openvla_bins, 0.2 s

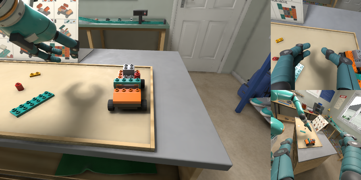R 257 -179 -39, -82 -12 57, 40 -82 41, 126, tips 0 -75 146, 12 74 147, -12 74 147. L -189 -95 348, 7 20 98, 100 -1 -7, 29, tips 0 24 145, 12 -23 146, -12 -23 146. Base. Head 5 35. Camera 239, 0 -81 -58

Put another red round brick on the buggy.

128 128 128 128 128 128 255 128 128 128 128 128 128 128 128 128 85 133 126 117 115 138 60 128 128 128 128 128 128 128 128 128 128 128 128 128 128
